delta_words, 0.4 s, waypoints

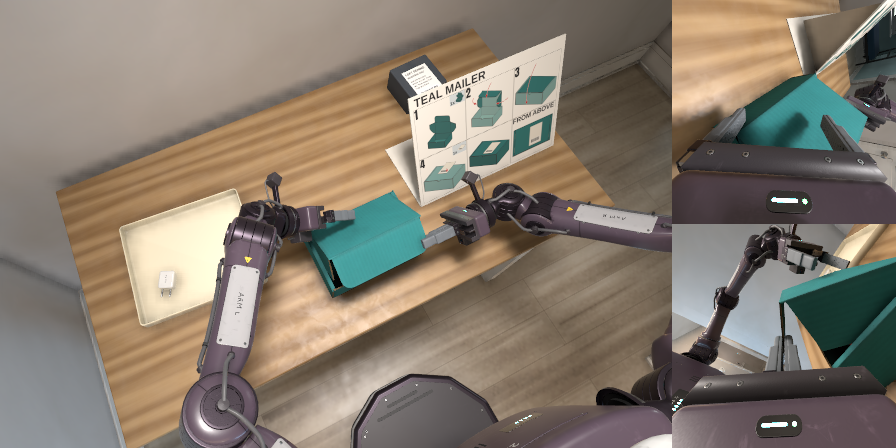R 196 870 314, -89 0 -45, -26 81 52, 2. L -11 896 377, 66 67 33, 74 -66 -13, 110. Base. Camera 1025, 0 93 38, 100 0 0

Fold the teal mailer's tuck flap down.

R left 5 down 12 away 11 tipaway 16 tipleft 8 open 1 L right 28 down 23 away 4 tipaway 0 B500500500
